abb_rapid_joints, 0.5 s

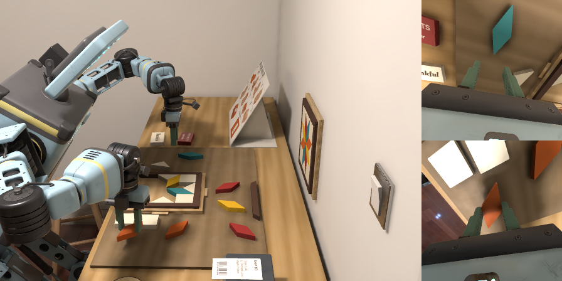R joints 136 70 -98 134 96 -90 -12, 382 -294 880, 0 0 -100, 97 -25 0, 38. L joints 150 53 -113 114 -76 83 54, 473 264 901, -1 0 -100, -4 -100 0, 45. Torso joints 320. Base. Camera 594 -1408 1600, 1 92 -39, 100 -1 -1
T_ROB_R: MoveAbsJ [136.1,70.1,-97.6,133.7,96.4,-90.4,-11.9], vmax, fine, tool0;
T_ROB_R: g_MoveTo 38.0;
T_ROB_L: MoveAbsJ [149.5,53.3,-113.4,113.7,-75.6,82.7,53.9], vmax, fine, tool0;
T_ROB_L: g_MoveTo 45.2;
Set_torso [320.4];
Set_base [0.0,0.0,0.0];

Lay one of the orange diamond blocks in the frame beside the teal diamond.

T_ROB_R: MoveAbsJ [136.0,49.5,-96.1,124.5,99.1,-88.5,-25.2], vmax, fine, tool0;
T_ROB_R: g_MoveTo 30.2;
T_ROB_L: MoveAbsJ [149.4,53.3,-113.4,113.7,-75.7,82.7,53.9], vmax, fine, tool0;
Set_base [0.0,0.2,0.0];
